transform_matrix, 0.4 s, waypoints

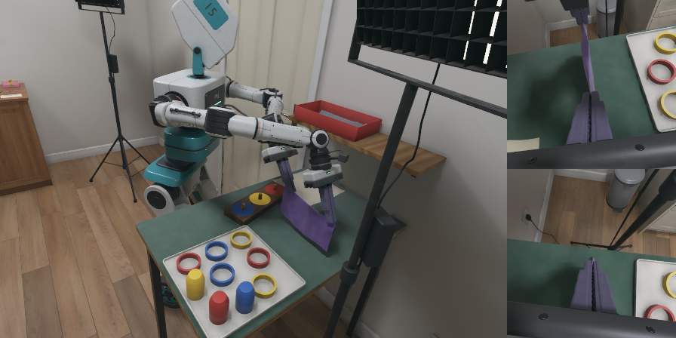R 695 -334 160, 37 -29 -88, -61 -79 0, 2. L 543 -215 161, 49 -38 -79, -61 -79 0, 2. Base. Camera 631 -1122 723, -22 85 -48, 95 29 8
right matrix: 0.698 -0.614 0.369 0.695 -0.541 -0.789 -0.289 -0.334 0.469 0.002 -0.883 0.160; gripper: 0.002
left matrix: 0.622 -0.614 0.486 0.543 -0.484 -0.789 -0.378 -0.215 0.616 0.000 -0.788 0.161; gripper: 0.002
base: 0.000 0.000 0.000

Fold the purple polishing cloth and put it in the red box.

right matrix: 0.698 -0.614 0.369 0.695 -0.541 -0.789 -0.290 -0.334 0.469 0.003 -0.883 0.159; gripper: 0.000
